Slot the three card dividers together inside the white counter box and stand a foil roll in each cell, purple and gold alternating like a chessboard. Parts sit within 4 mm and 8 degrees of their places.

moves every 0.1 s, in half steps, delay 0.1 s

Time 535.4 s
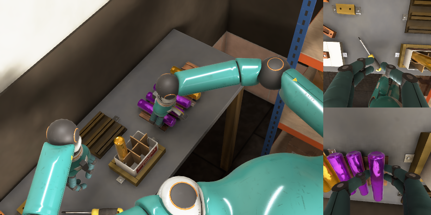C554 R484785444488597522436510423026t500478645i512521646m488521646e565724433 L429759373500600500561500580013t500516646i512485646m488486647e427708299

R493422465480558547500m500491497
R491422462472564551500
R490428460468564551500
R491436462464558548500
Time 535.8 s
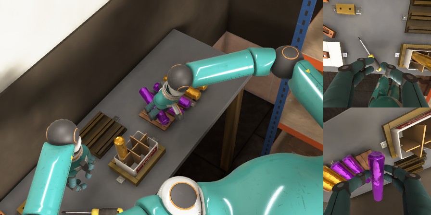C554 R481768436466592518414478453026t500477645i512521646m488521647e574719438 L429759373500600500561500580013t500516646i512485646m488486647e427708299

R493442465460554544500t500513495i500491497m500490496
R492446463452556546500t500515495i500489497m500488496
R490448460444556548500t500516494i500488496m500487496e534534514
R490452460437554549500
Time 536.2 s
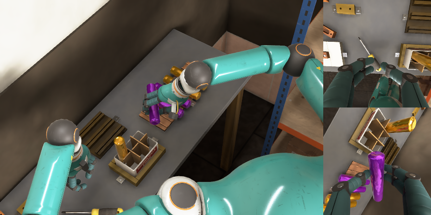C554 R479755428442581512419441503026t500478645i512521646m488521646e583723441 L429759373500600500561500580013t500516646i512485646m488486647e427708299

R490458460434552546500
R491468457428546544500
R489476458425540542500
R490482460422536541500
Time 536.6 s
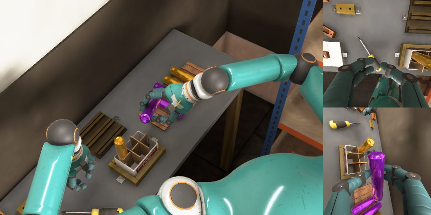C554 R476745419420560504454435560026t500478645i512521646m488521646e588736443 L429759373500600500561500580013t500516646i512485646m488486647e427708299

R489488458421530539500
R487496455431522532500
R483500450441516525500e478594450
R475504443450510522500e468580444
